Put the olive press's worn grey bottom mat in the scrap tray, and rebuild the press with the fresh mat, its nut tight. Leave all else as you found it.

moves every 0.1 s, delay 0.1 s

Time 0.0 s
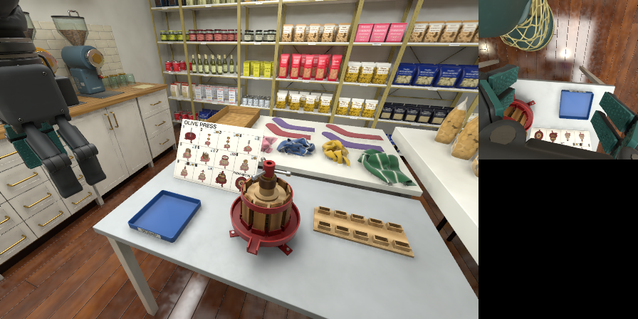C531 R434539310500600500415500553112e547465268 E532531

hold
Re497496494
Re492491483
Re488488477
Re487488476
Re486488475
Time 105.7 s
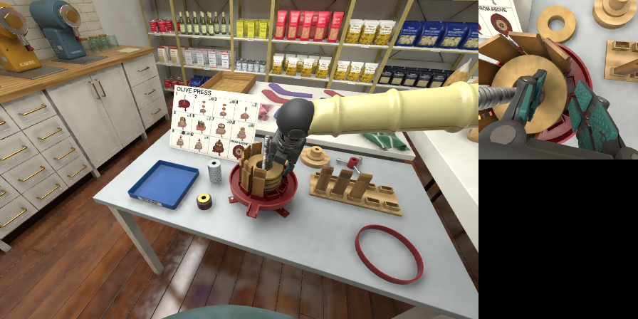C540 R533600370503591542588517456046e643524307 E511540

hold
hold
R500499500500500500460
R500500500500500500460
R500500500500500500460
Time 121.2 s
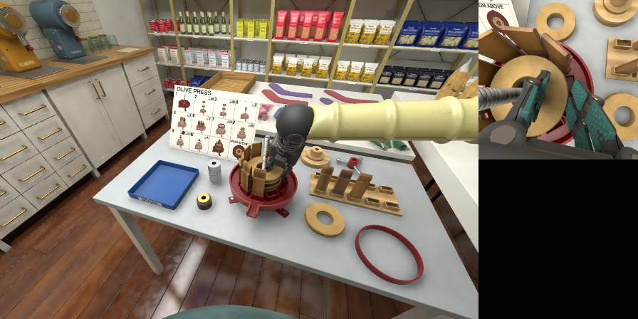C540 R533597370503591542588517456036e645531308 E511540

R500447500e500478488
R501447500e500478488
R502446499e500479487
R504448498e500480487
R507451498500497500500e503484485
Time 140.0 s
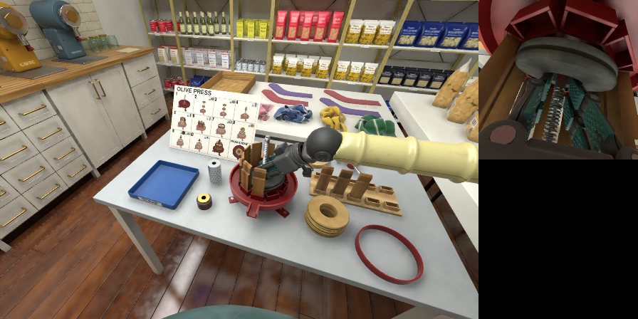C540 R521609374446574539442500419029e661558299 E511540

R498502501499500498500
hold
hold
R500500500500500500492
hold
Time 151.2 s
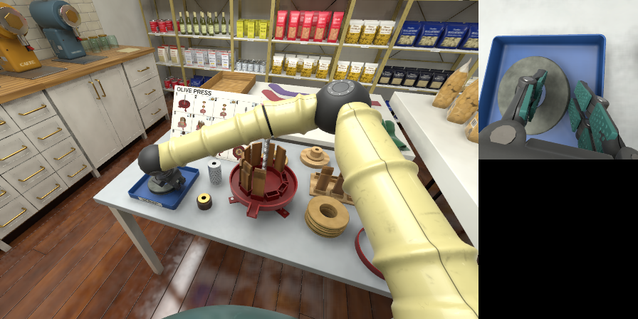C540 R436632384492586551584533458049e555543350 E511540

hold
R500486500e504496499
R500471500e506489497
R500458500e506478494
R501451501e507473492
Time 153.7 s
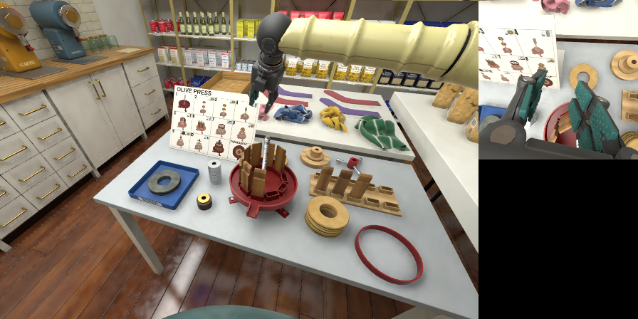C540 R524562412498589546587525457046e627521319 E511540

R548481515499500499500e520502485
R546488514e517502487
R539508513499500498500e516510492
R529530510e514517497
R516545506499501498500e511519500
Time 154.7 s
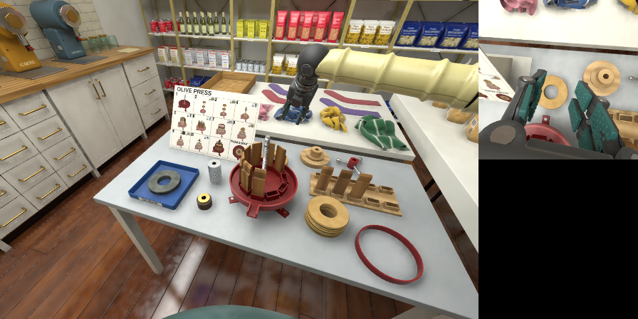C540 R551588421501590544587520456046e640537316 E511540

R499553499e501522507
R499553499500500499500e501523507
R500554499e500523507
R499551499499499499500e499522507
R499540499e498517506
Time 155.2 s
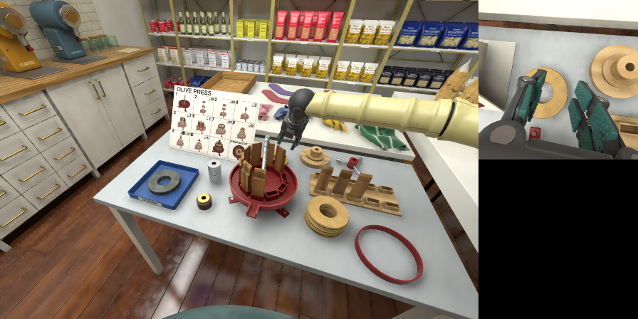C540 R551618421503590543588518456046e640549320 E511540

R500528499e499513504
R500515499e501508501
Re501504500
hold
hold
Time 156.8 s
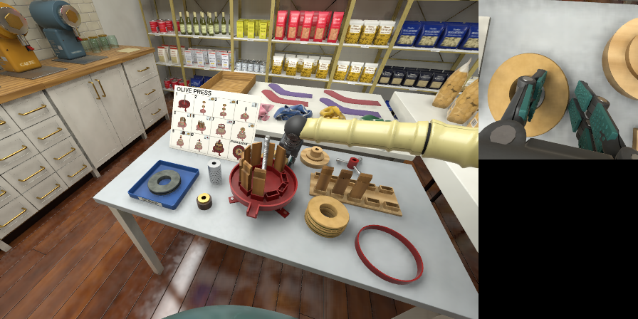C540 R551635421503591542588518455044e639555322 E511540

R500500500500500500460
R500500500500500500490
R500500500500500500490
R500500500500500500490
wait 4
R500487500e502498498
R500473500e502489496
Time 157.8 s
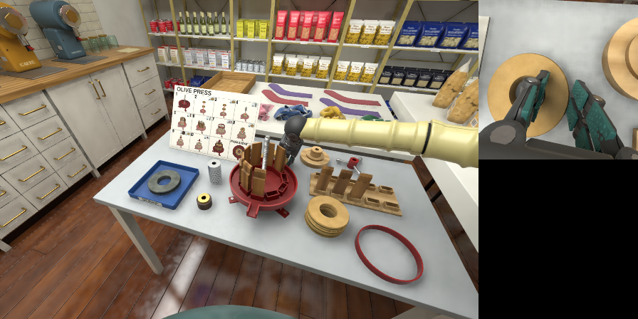C540 R551634421503591542588517455037e640555321 E511540

R499460500e501482495
R499451500e501478494
R499447500e500476494
R500448500e499477494
R499448501e498478494
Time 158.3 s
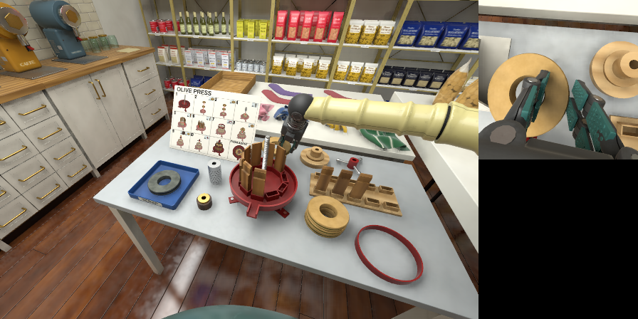C540 R551613421503591542588517456037e640546319 E511540

R499447500e497477494
R498448496e498477493
R497450491e499477492
R493455481e501479490
R489460471e503479487
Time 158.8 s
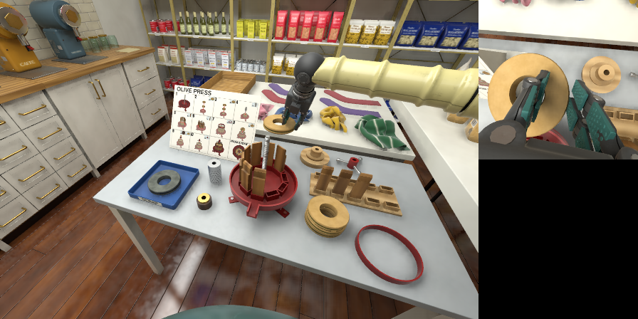C540 R550582418503591542588518455037e639531314 E511540

R486468462e504481486
R485474457500500500500e506483485
R485479456e506485486
R484480456e504485487
R484480456e503485487
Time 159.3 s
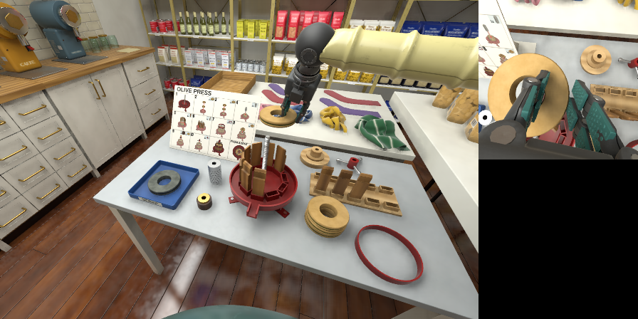C540 R542567396503590543588518456037e642521306 E511540

R484479455e502484487
R484479454e501483487
R484484457e500486489
R489507471e501498496
R494531486e503509503
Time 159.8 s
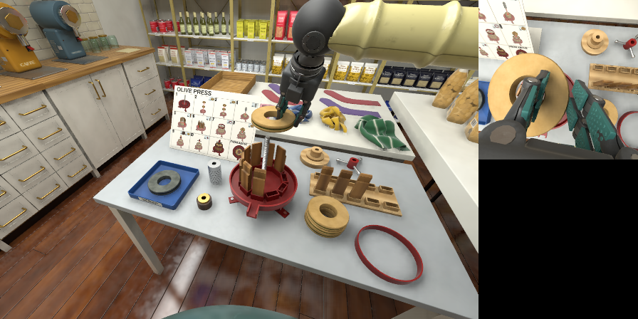C540 R534557372504590543588518456037e643514300 E511540

R499543496e504516507
R500542498e504517508
R499534499e503515507
R499527499e502511505
R499515499e502506502
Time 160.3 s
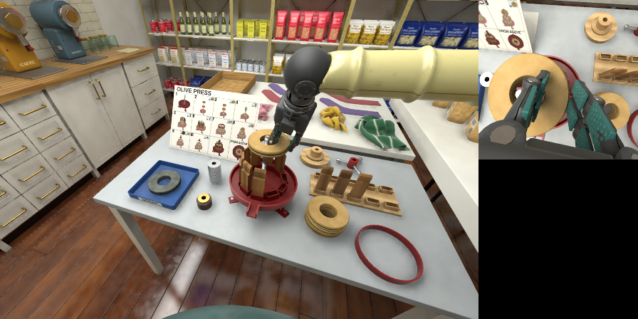C540 R533578370504591542588517455037e644522304 E511540

hold
hold
R500499500
R500501501
R497506501
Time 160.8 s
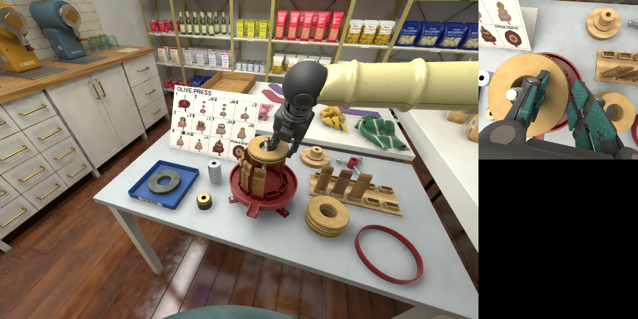C540 R533581370503591542588517456037e644523304 E511540

R495512501500500501500
R496522500e499511507
R499529499e501514507
R500534500e501516508
R500535499e500517508
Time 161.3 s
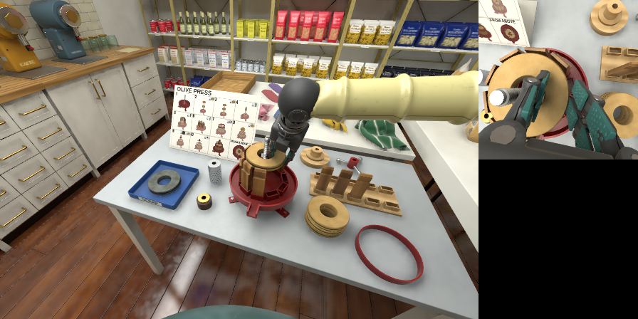C540 R532592370503591542588518455037e644528308 E511540

R499531499e500516507
R499525499e500513506
R500518499e500509504
R500513499e499507503
R500510499e500506502
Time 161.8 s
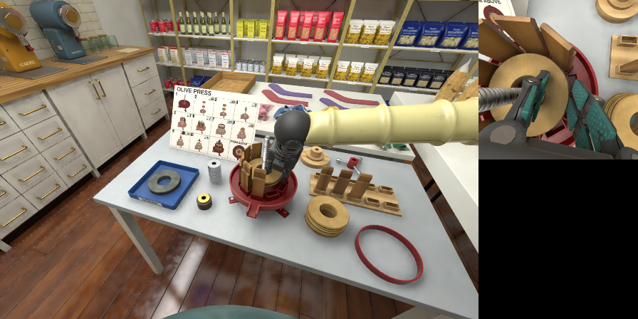C540 R532607370503591542588518455037e644535311 E511540

R500509500e500506502
R500505500
R499502499
R499499499
hold
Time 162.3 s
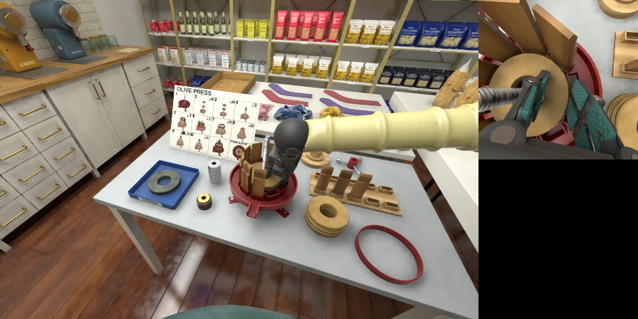C540 R532611370503591542588518456037e644536312 E511540

R500499500
hold
R500500500500500500510
R500499500500500500508
hold
hold
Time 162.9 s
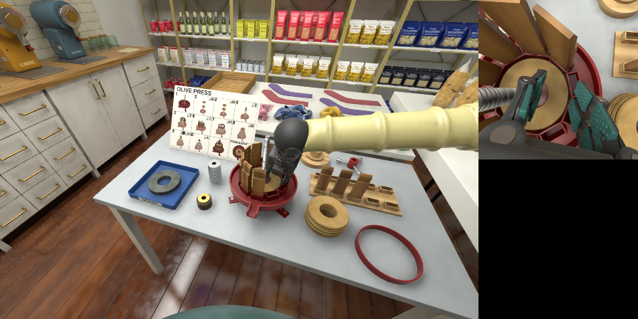C540 R532610370503591542588518456045e644536312 E511540

hold
hold
R502489498
R506479496
R519481491500497500500e520497477
R534491485500493500500e535509463
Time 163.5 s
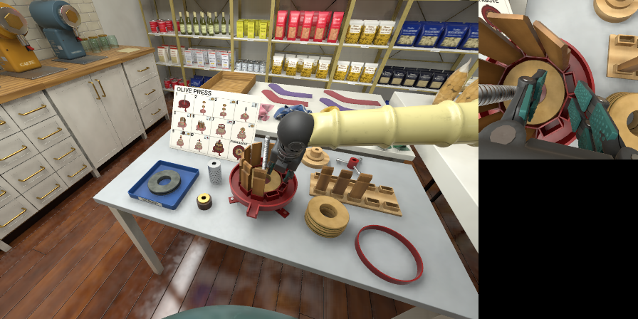C540 R537604368502591542589518457045e649534306 E511540

R543502483500490500500e542516454
R544509482500487500500e541521450
R542512482500486500500e541524446
R543512482500486500500e536525444
R544512482500485500500e533524440
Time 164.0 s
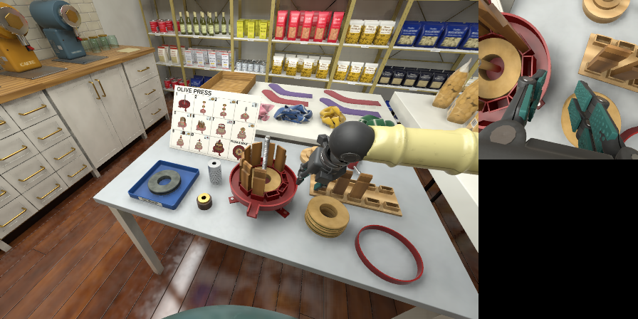C540 R561608359492590542596518480045e671545277 E511540

R543511483500485500500e527524441
R542511483500486499500e523527443
R539512484499487500500
R527514489500491500500
R514516494500496499500
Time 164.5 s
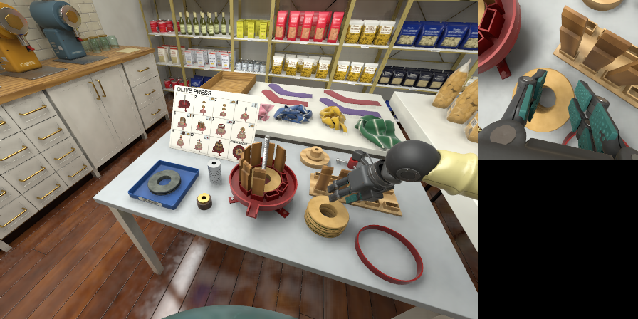C540 R582615350482590539598518504045e682558248 E511540

R505511498
hold
R499500500500500500500
hold
R499501500
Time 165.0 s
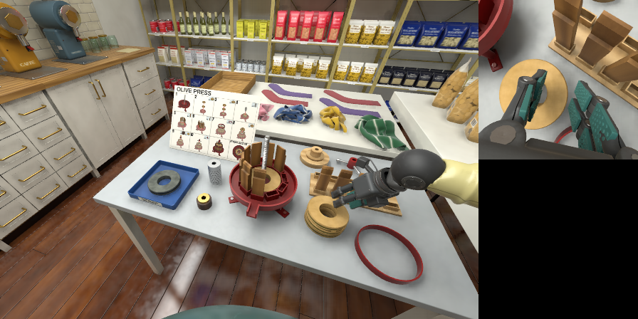C540 R583618350482590538598517505045e683559247 E511540

R500506500
R501513500
R501515501
R500513500
R499507499
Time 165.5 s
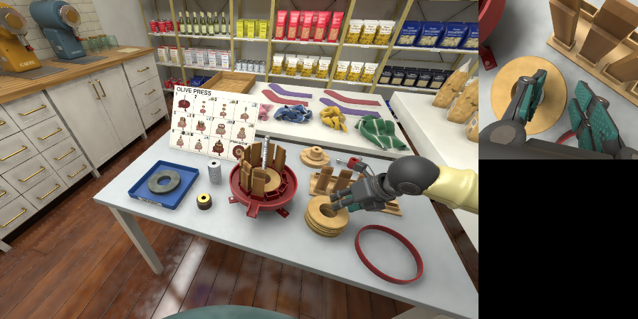C540 R584624350482591538598517505045e683561247 E511540

R499501500
hold
R499500500500499500460
R500500500500499500460
R500499500500500500460
hold
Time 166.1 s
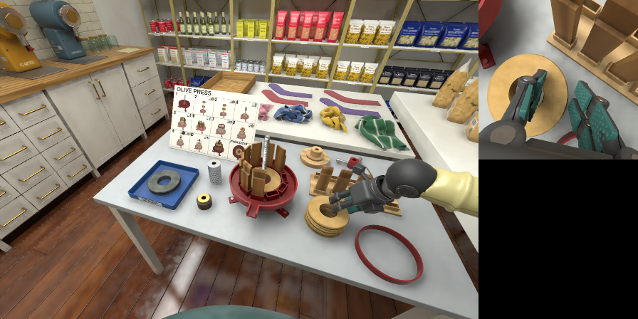C540 R584625350481591538598517506045e683561247 E511540

hold
R499500500500500500460
R500501500500500500490
R500501500500500499490
R500500500500500499490
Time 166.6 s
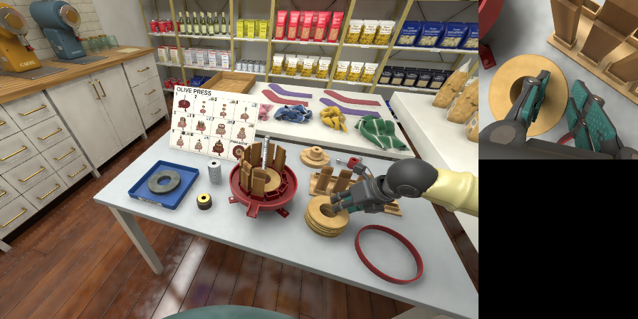C540 R584625350481590538598518506036e683561247 E511540

hold
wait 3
R499488501
R499473501500501499500
R499460500499504500500e499491500
R500451500499506500500
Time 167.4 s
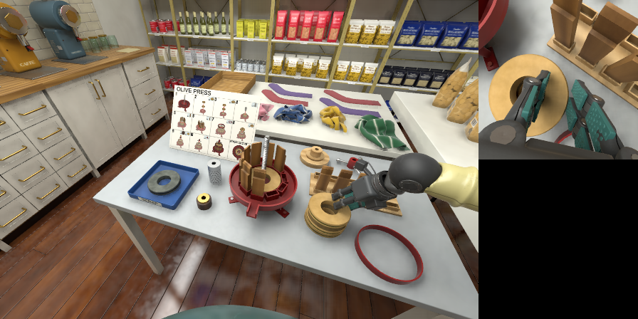C540 R584617350482591539598517505036e683558246 E511540

R500448501500507500500
R499447501500507500500
R496448502500508500500
R491448504500509500500e493477514
R481453508500509500500
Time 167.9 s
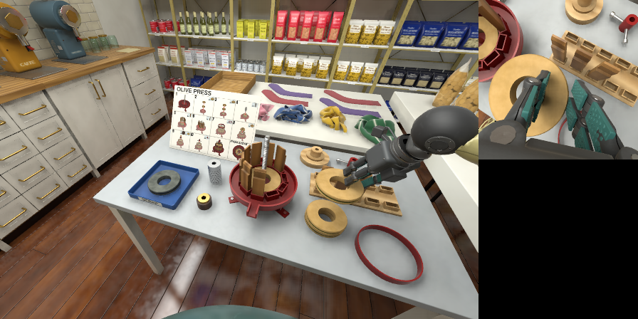C540 R583588350488591541598517491036e680547250 E511540

R471459512499508500500
R462467516500508500500
R457474518500508500500e474466546
R456478518500507501500
R456479518501507501500
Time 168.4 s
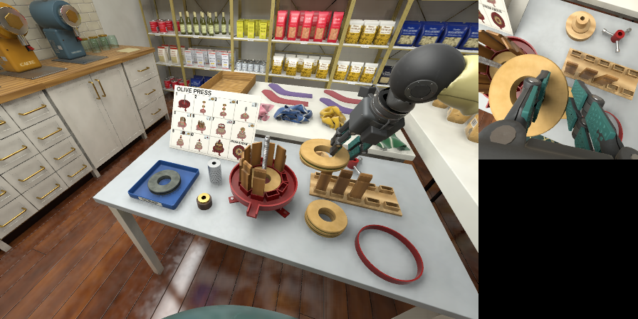C540 R565569358495591541595517475036e668528272 E511540

R455478518501507500500e465467540
R454478517500507500500e463470539
R454479518500507501500e461471536
R458484517501507501500e462475531
R470505511501507500500e472487525
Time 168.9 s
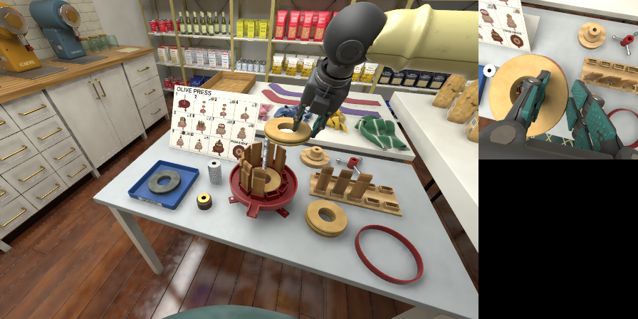C540 R540558367500591542591517462036e646511293 E511540

R485529506501506500500e487502518
R496541502e498512513
R500541499e503515509
R500535498500500501500e504515507
R499527499e502512506
